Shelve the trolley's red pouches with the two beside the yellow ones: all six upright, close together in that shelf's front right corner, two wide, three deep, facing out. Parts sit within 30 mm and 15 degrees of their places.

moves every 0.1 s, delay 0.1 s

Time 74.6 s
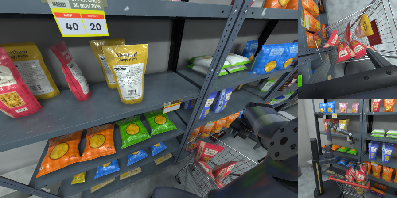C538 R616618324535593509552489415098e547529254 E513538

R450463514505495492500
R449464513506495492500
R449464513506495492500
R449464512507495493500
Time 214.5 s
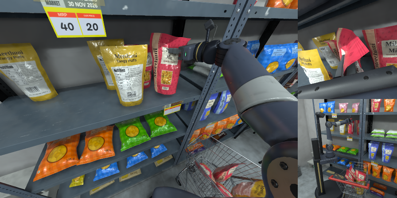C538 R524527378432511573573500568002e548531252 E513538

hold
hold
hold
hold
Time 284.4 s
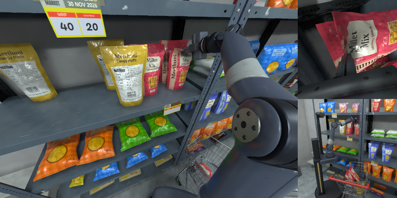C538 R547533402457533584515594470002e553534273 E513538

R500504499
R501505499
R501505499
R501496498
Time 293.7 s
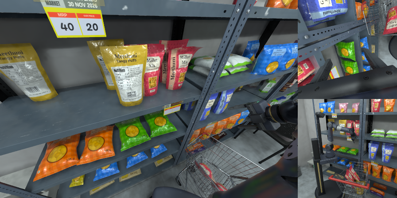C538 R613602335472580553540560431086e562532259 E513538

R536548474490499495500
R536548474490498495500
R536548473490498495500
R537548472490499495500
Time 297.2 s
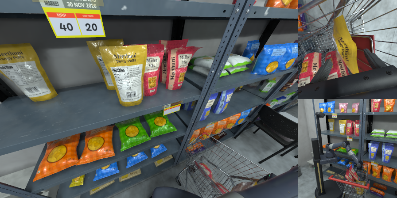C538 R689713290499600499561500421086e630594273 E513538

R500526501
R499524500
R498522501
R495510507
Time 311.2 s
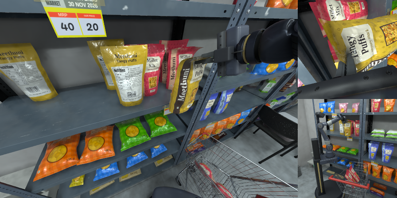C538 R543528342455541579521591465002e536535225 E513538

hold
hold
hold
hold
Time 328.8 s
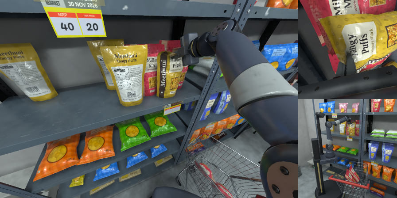C538 R529534381452541578521591465002e548531253 E513538

R501497500501492500500
R501497500501493500500
R501497500501496501500
R501497499
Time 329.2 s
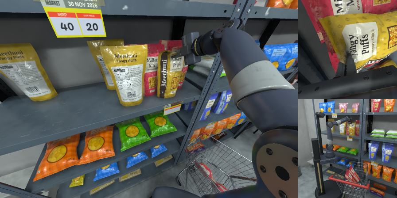C538 R529534381446540574524591468002e549531256 E513538

R501497499
R501497499
hold
R501497499
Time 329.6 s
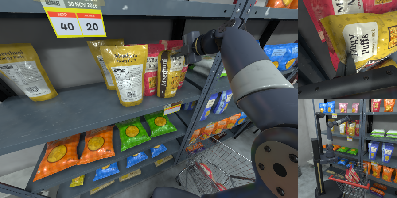C538 R529533381445540573524592468002e549531257 E513538

hold
R500497499
hold
hold
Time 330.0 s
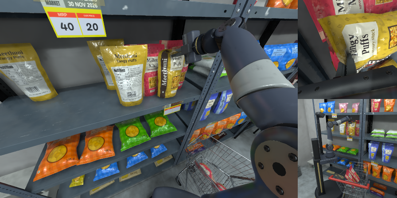C538 R529532381445540573524592468002e549531257 E513538

R501500498
R501502498
R501503499
R501503499
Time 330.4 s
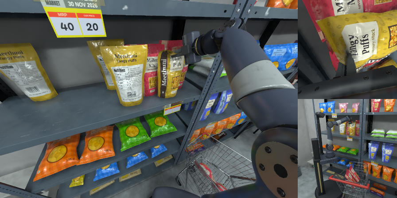C538 R529533381445540573524592468002e549531257 E513538

R501502499
R501501499
R501501499
hold
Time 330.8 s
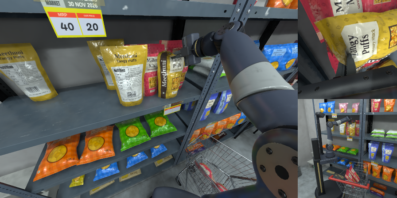C538 R529534381445540573524592468002e549531257 E513538

R501499499500500500500
hold
hold
hold
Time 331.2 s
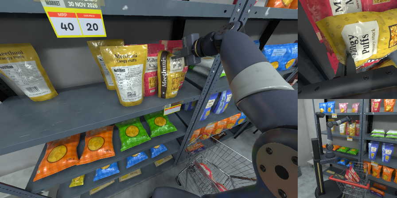C538 R529535381445540573524592468002e549531257 E513538

hold
hold
hold
hold
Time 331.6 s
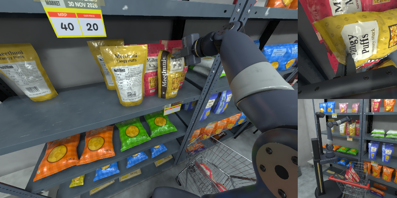C538 R529535381445540573524592468002e549531257 E513538

hold
hold
hold
hold
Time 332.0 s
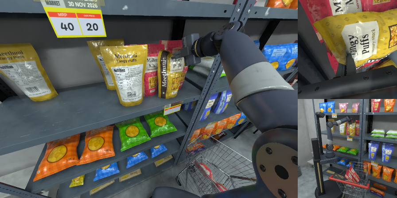C538 R529535381445540573524592468002e549531257 E513538

hold
hold
hold
hold
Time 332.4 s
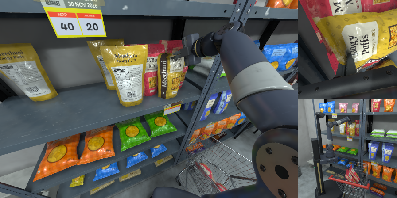C538 R529535381445540573524592468002e549531257 E513538

hold
hold
hold
hold
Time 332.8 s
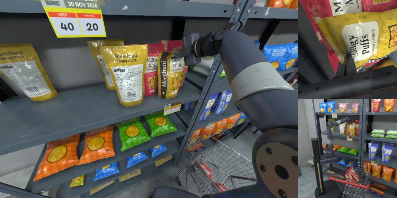C538 R529535381445540573524592468002e549531257 E513538

hold
hold
hold
hold
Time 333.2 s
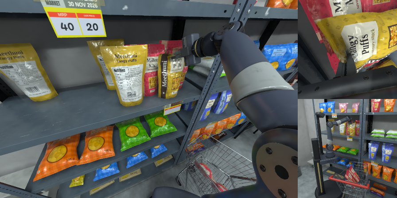C538 R529535381445540573524592467002e549531257 E513538

hold
hold
hold
hold
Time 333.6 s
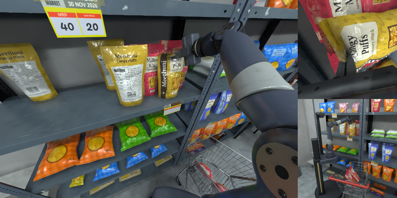C538 R529535381445540573524592468002e549531257 E513538

hold
hold
hold
hold
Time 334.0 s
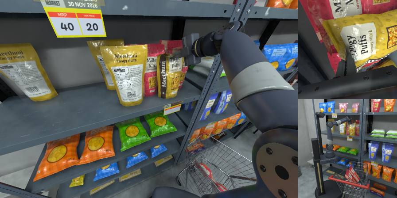C538 R529535381445540573524592468002e549531257 E513538

hold
hold
hold
hold
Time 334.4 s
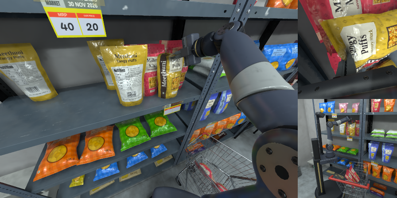C538 R529535381445540573524592468002e549531257 E513538

hold
hold
hold
hold
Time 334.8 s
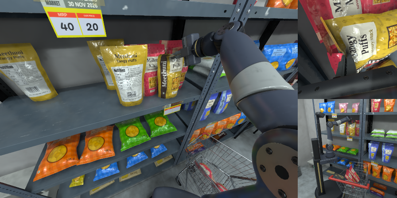C538 R529535381445540573524592467002e549531257 E513538

hold
hold
hold
hold
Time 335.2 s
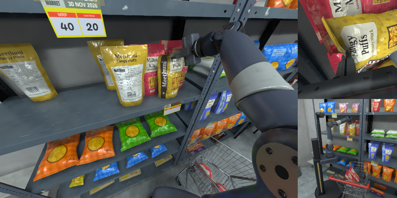C538 R529535381445540573524592468002e549531257 E513538

hold
hold
hold
hold
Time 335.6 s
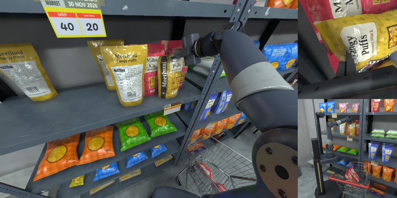C538 R529535381445540573524592468002e549531257 E513538

hold
hold
hold
hold
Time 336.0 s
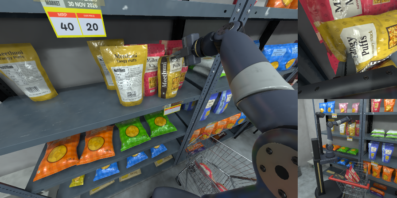C538 R529535381445540573524592468002e549531257 E513538

hold
hold
hold
hold
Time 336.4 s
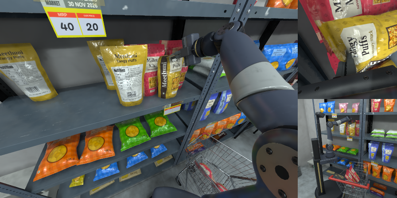C538 R529535381445540573524592468002e549531257 E513538

hold
hold
hold
hold
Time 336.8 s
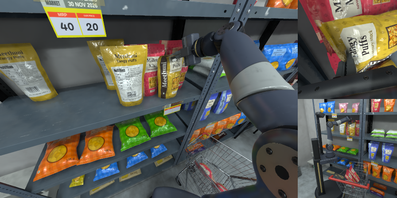C538 R529535381445540573524592468002e549531257 E513538

hold
hold
hold
hold
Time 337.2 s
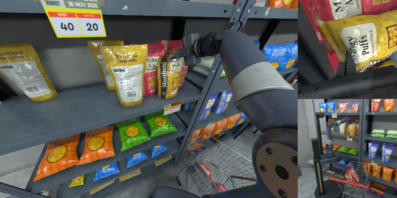C538 R529535381445540573524592468002e549531257 E513538

hold
R501497500
R501494500
R500493499
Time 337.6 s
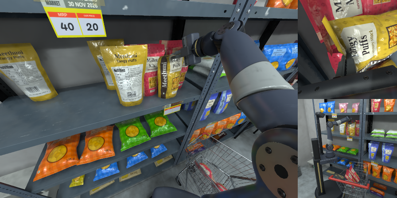C538 R529534381445540573524592467002e549531257 E513538

R500493499
R499493500
R497493501
R496495501
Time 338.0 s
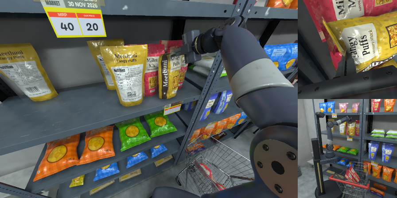C538 R529532382445541573524591467002e549531258 E513538

R496496500
R497497501
R497498501
R496499501
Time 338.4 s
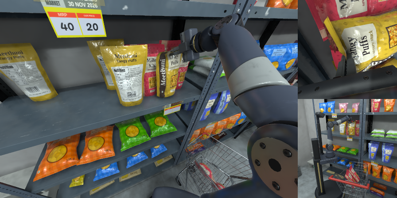C538 R527531383445540573524591467002e549531259 E513538

R496500501
R497501501
R498502500
R500503499
